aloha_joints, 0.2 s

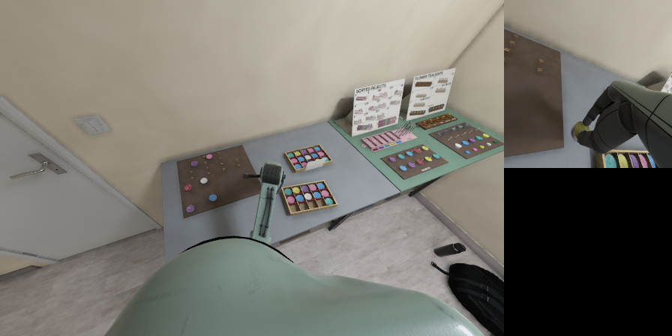R joints 33 7 120 0 -90 0, 519 -261 930, 2 -1 -100, 84 -54 2, 5, tips 19 39 149, 21 72 150, 8 54 76, -13 51 67. Torso joints 661. Base. Head -20 52. Camera 101 -26 1635, 58 -21 -79, -34 -94 0
[0.576, 0.130, 2.102, 0.003, -1.566, 0.002, 0.04, 0.019, 0.039, 0.149, 0.021, 0.072, 0.150, 0.008, 0.054, 0.076, -0.013, 0.051, 0.067, 0.661, 0.000, 0.000, 0.000, -0.350, 0.906]

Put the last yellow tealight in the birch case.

[0.694, 0.119, 2.116, 0.041, -1.567, -0.060, 0.01, 0.020, 0.050, 0.146, 0.023, 0.061, 0.147, 0.008, 0.054, 0.076, -0.013, 0.051, 0.067, 0.662, 0.000, 0.000, 0.000, -0.348, 0.907]
